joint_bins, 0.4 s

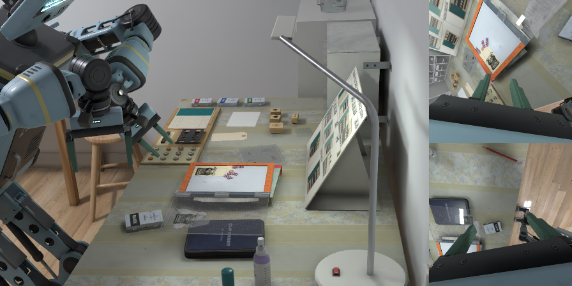R joints 141 66 -94 114 -76 102 -61, 437 -338 253, -2 -2 -100, -94 -35 2, 110. L joints 138 -3 -112 103 78 -90 45, 477 -10 147, 51 31 -80, -70 -40 -60, 42. Torso joints 372. Base. Camera 936 -1485 808, -19 90 -40, 98 17 -7

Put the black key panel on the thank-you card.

128 129 128 128 128 128 127 255 134 202 123 177 129 157 75 222 128 128 128 128
